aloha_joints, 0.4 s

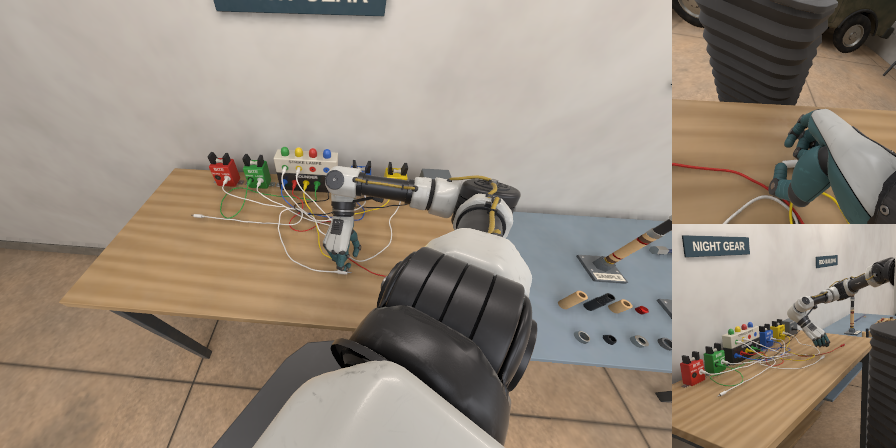R joints -11 71 112 108 -97 -69, 221 -372 56, -38 -6 -92, -15 99 0, 13, tips 18 27 106, 17 67 108, 7 43 74, -10 40 66, -22 39 60. Torso joints 378. Base. Head -51 49. Camera 46 -69 627, 40 -51 -76, -78 -62 1
[-0.192, 1.233, 1.959, 1.893, -1.696, -1.201, 0.14, 0.018, 0.027, 0.106, 0.017, 0.067, 0.108, 0.007, 0.043, 0.074, -0.010, 0.040, 0.066, -0.022, 0.039, 0.060, 0.378, 0.000, 0.000, 0.000, -0.898, 0.849]

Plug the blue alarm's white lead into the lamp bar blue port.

[-0.220, 1.265, 1.960, 1.912, -1.661, -1.224, 0.14, 0.018, 0.027, 0.106, 0.017, 0.067, 0.108, 0.007, 0.043, 0.074, -0.010, 0.041, 0.066, -0.022, 0.039, 0.060, 0.378, 0.017, 0.011, 0.076, -0.897, 0.849]
